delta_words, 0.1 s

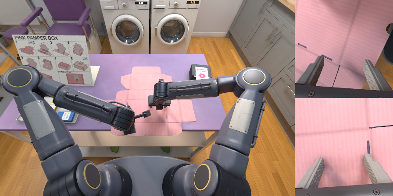R 61 676 418, 0 96 28, 100 0 1, 70. L -85 632 294, 0 93 37, 21 36 -91, 70. Base. Head 0 55. Camera 693, 0 82 57, 100 0 0

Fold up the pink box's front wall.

R down 10 away 2 tipaway 0 open 1 L right 13 down 9 near 22 cw 9 tipleft 3 close 1 B500500500 E501499
